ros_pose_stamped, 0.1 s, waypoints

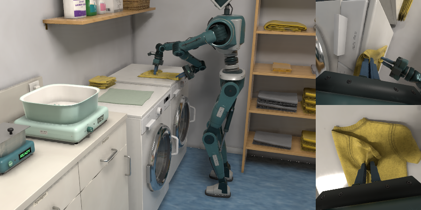R 579 -125 27, 20 0 -98, -1 -100 -1, 13. L 379 -57 22, 87 0 -49, 49 -2 87, 3. Base. Camera -182 2545 703, 25 -91 -32, -96 -27 0
right_pose: {position: {x: 0.5788, y: -0.1252, z: 0.0273}, orientation: {x: -0.995, y: 0.007, z: -0.101, w: 0.002}}
right_gripper: {position: 0.0130}
left_pose: {position: {x: 0.3787, y: -0.0569, z: 0.0216}, orientation: {x: 0.618, y: 0.604, z: 0.358, w: 0.353}}
left_gripper: {position: 0.0026}
base: {forward: 0.0000, left: 0.0000, turn_left: 0.000}

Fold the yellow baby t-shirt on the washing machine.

right_pose: {position: {x: 0.5782, y: -0.1244, z: 0.0283}, orientation: {x: -0.995, y: 0.006, z: -0.099, w: -0.003}}
right_gripper: {position: 0.0004}
left_pose: {position: {x: 0.3785, y: -0.0568, z: 0.0216}, orientation: {x: 0.615, y: 0.608, z: 0.354, w: 0.357}}
left_gripper: {position: 0.0000}
